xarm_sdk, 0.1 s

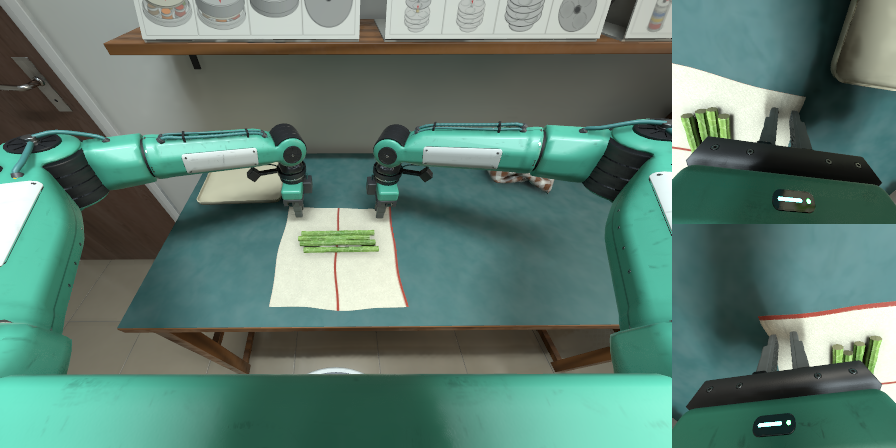R 595 -125 793, 1 0 -100, -100 -1 -1, 18. L 599 104 793, 1 -1 -100, 100 1 1, 18. Base. Head 0 50. Camera 132 0 1292, 64 0 -77, 0 -100 0
right.set_servo_cartesian([594.7, -124.5, 793.3, -179.6, 0.0, -89.6])
right.set_gripper_position(139)
left.set_servo_cartesian([598.7, 104.3, 793.3, 179.7, 0.5, 90.8])
left.set_gripper_position(137)
base.move(0.0, 0.0, 0.0)
head.move(-0.1, 50.1)

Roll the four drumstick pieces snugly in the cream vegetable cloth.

right.set_servo_cartesian([591.7, -124.6, 791.3, -179.8, 0.0, -89.5])
right.set_gripper_position(96)
left.set_servo_cartesian([595.6, 104.3, 791.3, 179.9, 0.6, 90.7])
left.set_gripper_position(101)
base.move(0.1, 0.1, 0.0)
head.move(-0.1, 49.9)
